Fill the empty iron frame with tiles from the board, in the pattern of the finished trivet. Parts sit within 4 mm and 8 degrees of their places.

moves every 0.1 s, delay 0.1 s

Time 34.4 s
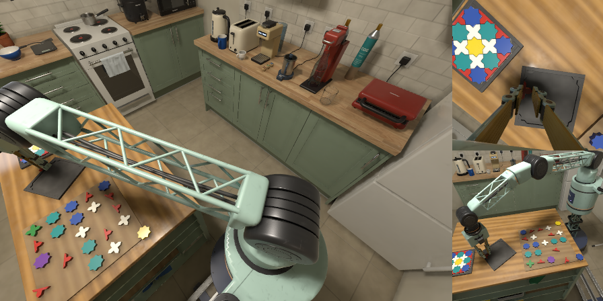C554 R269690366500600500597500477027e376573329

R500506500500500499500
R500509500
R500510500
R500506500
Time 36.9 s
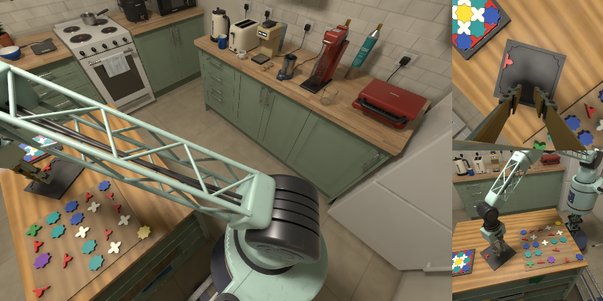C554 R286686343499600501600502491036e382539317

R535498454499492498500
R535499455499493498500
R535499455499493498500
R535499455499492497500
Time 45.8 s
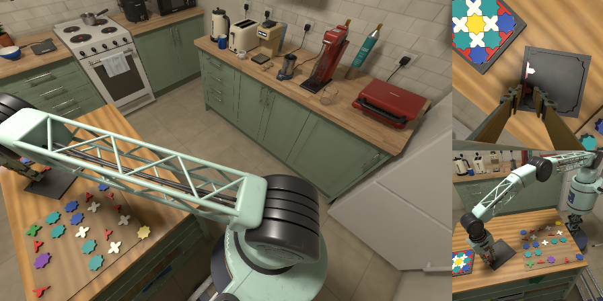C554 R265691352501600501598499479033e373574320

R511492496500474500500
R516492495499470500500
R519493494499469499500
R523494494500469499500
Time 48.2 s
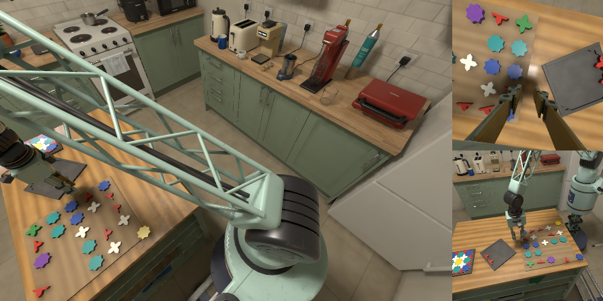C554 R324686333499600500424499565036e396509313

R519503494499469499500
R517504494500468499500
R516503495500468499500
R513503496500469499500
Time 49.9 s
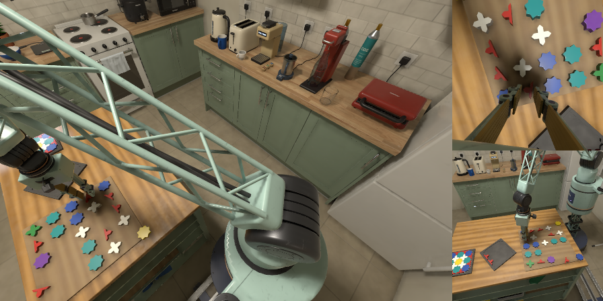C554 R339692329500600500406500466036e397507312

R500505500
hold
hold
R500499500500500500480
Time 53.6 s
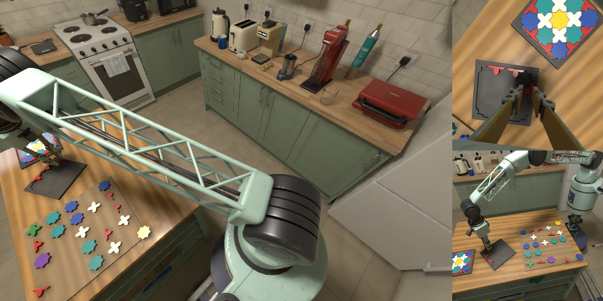C554 R282690374500600500523500597027e381557334

hold
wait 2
R500501500
R500502500501501500500
R500506500
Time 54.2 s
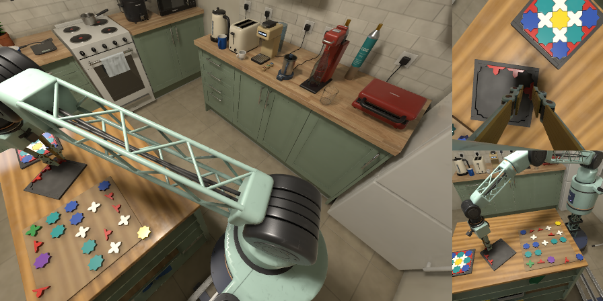C554 R282691374500600500524500597027e381557334

R500508500
R500509500
R500507500
hold
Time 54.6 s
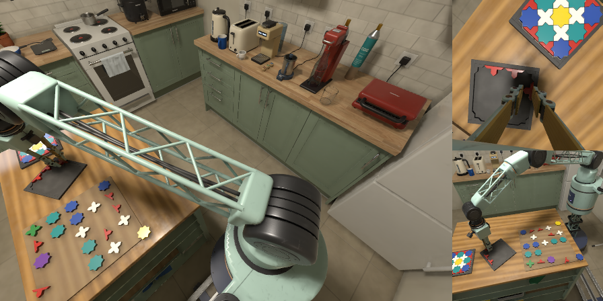C554 R282694374500600501524499597027e381559334

hold
hold
R500500500500500500510
R500500500500500500506
hold
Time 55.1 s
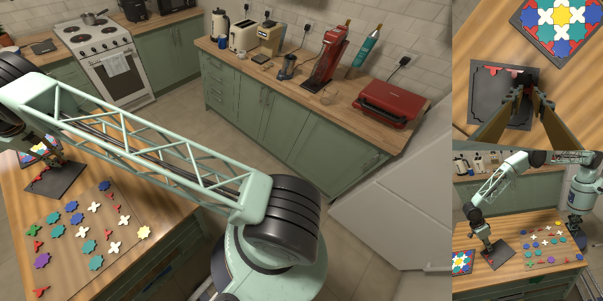C554 R282694374500600501524499597027e381559334

hold
R500499500
R500494500
R501489499500500500503
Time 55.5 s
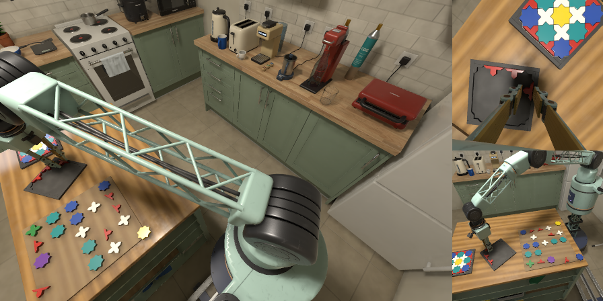C554 R282694374500600501524499597033e381559334

R503486492500502500500
R505486482500505500500
R509488467500508500500
R513490456500509500500
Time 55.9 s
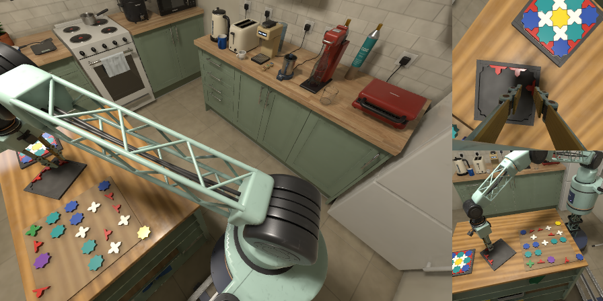C554 R283689371500600501527500596036e382552332

R515492449500510499500
R516494447499510499500
R516496446499510499500
R516497446499510499500
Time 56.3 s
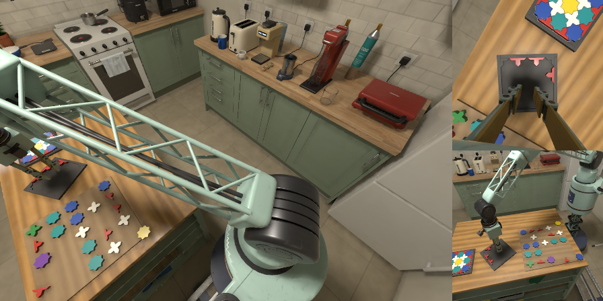C554 R288686351499600501541499591036e384536321

R516497446499510498500
R516499446499510498500
R516499446499511499500
R517500446498510499500
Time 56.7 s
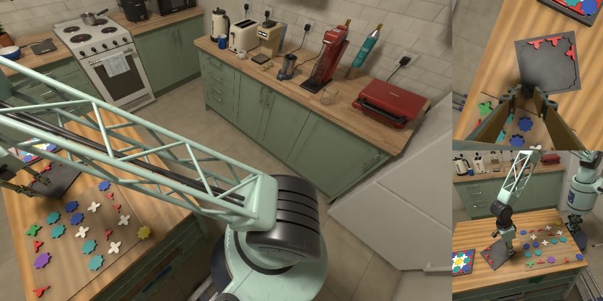C554 R296685325499600502555499583036e385523304

R516501447498510499500
R516502447498510498500
R515503446499510499500
R515504448499510499500
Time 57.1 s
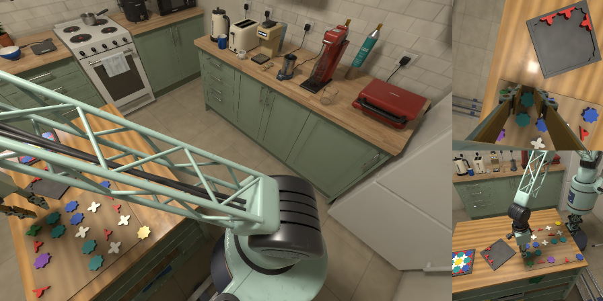C554 R303686303499600501567500574036e387517291

R514505454499510499500
R512505460499510499500
R510506468498508499500
R508506474498506499500
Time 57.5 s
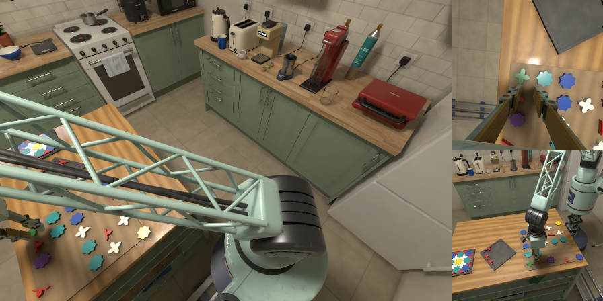C554 R308688286499600502577500564036e387515282

R505507485499504499500
R502507491
R500504496
R500502499
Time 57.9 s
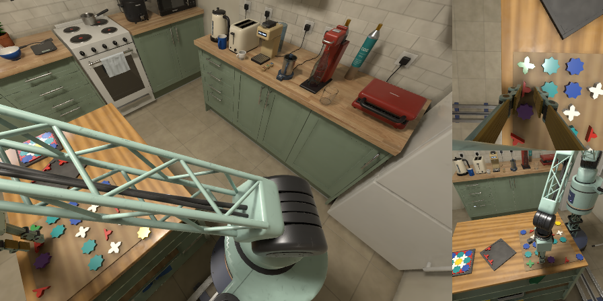C554 R310690278500600501581500559036e387516277

R500500500499500500500
hold
hold
R500504500
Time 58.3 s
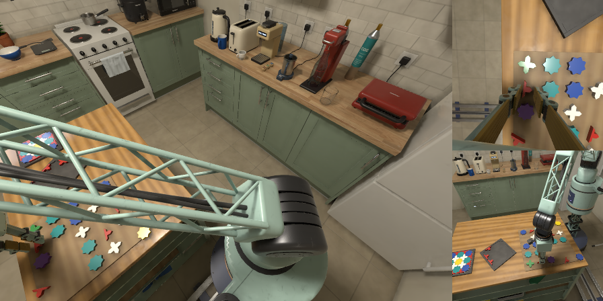C554 R310691278500600500581500559036e387516277

R500508500
R500510500
R501508500
hold
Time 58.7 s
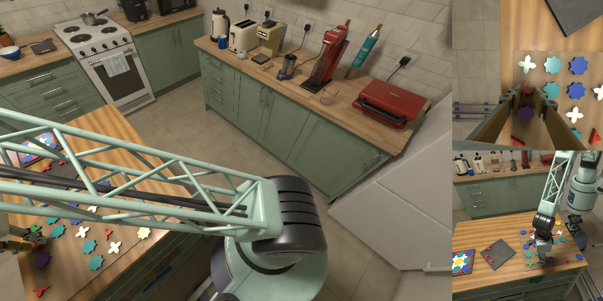C554 R310693278500600500581500559036e386518277

R500502500
hold
R500500500500500500480
hold
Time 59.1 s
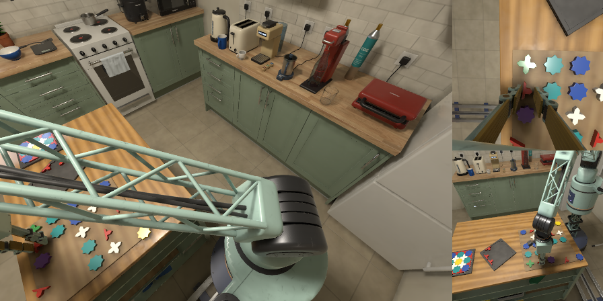C554 R310695278500600500581500559036e385519277

hold
hold
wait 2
R500493500500500500490
R499487501
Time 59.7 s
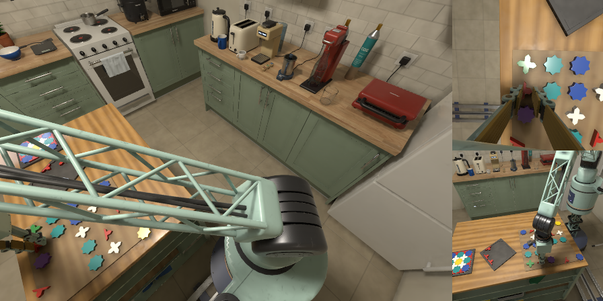C554 R310694278500600500581500559027e385519277

R495483508500497500500
R489486518500493500500
R481489531500488499500
R475491540500486500500
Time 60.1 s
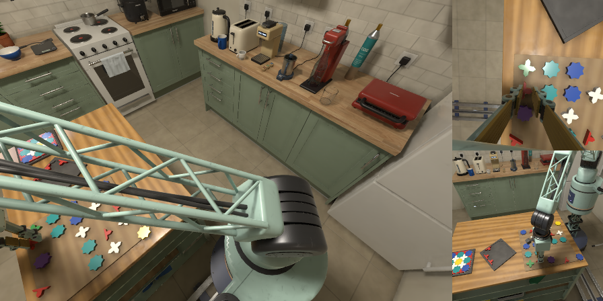C554 R307688283500600500576500565027e386517282

R472494547500485500500
R471496549500485501500
R470497549500485501500
R470499549501485502500
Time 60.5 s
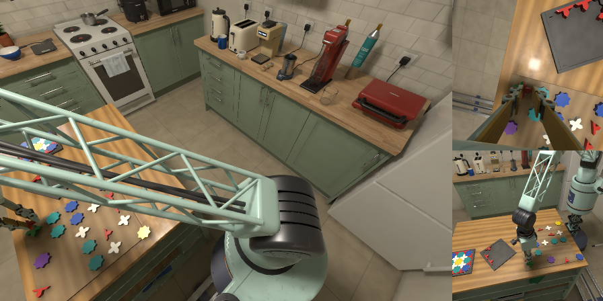C554 R297685300501600499562500578027e384522291

R469501549501484502500
R470502548501484502500
R472503546501485502500
R475504542501486502500
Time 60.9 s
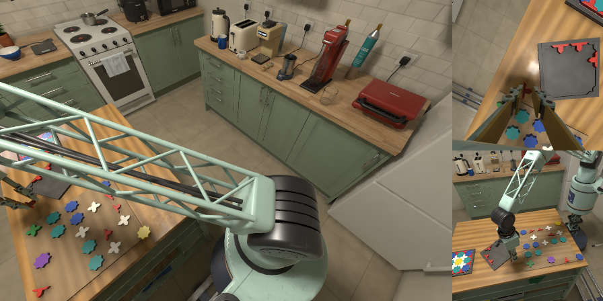C554 R283685322502600499540501592027e379539306

R478504535502487502500
R482506529502490502500
R487507520502494502500
R491508513501498502500
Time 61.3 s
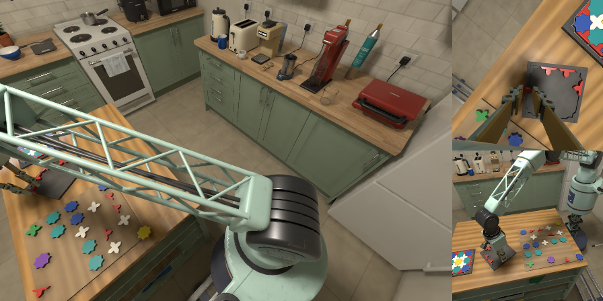C554 R276687335502600499525500597027e377548312

R495508506
R498507502
R500504500
R500503499
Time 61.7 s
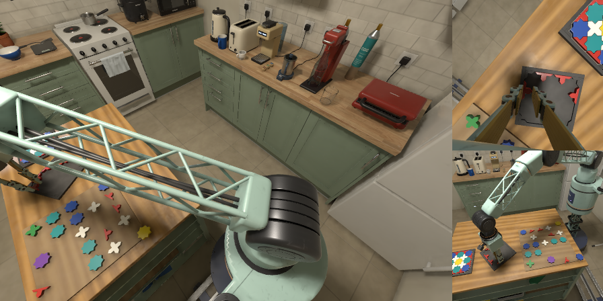C554 R273690339500600500523500597027e376553314

hold
hold
R500500500
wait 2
R500501500
R500502500501500499500
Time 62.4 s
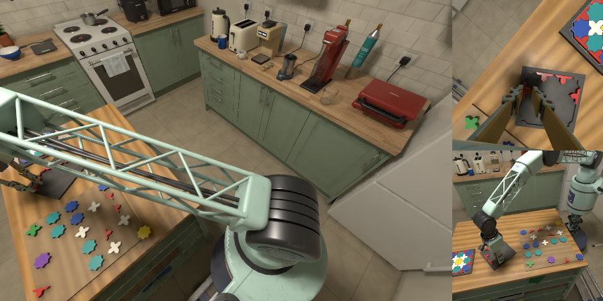C554 R273691339500600500523500597027e376553313

R500506500
R500509500
R500509500
R500507500
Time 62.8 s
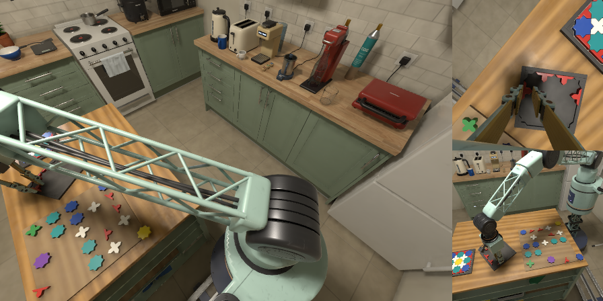C554 R273693339501600501524499597027e375555313

hold
hold
hold
hold
R500500500500500500510
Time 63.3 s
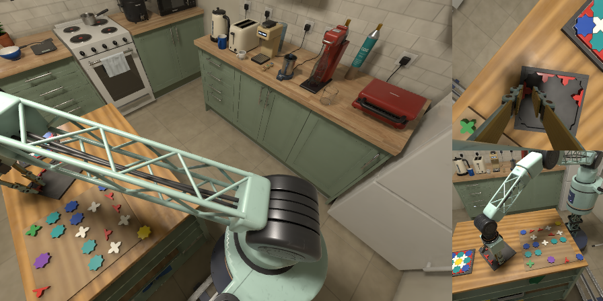C554 R273694339501600501523499597027e375556313

R500500500500500500506
hold
hold
R500499500
